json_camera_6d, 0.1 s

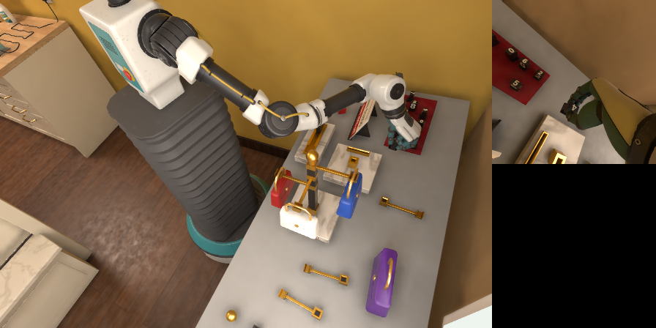R 485 -68 949, -1 55 84, 89 39 -24, 11, tips 15 33 124, 23 60 125, 6 60 125, -10 43 56, -22 42 51. Base. Camera 930, -19 -58 -79
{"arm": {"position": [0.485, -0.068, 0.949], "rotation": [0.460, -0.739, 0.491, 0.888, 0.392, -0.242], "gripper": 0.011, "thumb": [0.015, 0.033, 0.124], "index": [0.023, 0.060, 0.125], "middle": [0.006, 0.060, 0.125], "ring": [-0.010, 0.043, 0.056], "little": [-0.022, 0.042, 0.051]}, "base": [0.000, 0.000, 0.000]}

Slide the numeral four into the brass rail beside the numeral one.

{"arm": {"position": [0.483, -0.068, 0.948], "rotation": [0.460, -0.740, 0.491, 0.888, 0.392, -0.241], "gripper": 0.000, "thumb": [0.017, 0.047, 0.119], "index": [0.022, 0.052, 0.123], "middle": [0.006, 0.054, 0.123], "ring": [-0.010, 0.043, 0.056], "little": [-0.021, 0.041, 0.052]}, "base": [0.000, 0.004, -0.043]}
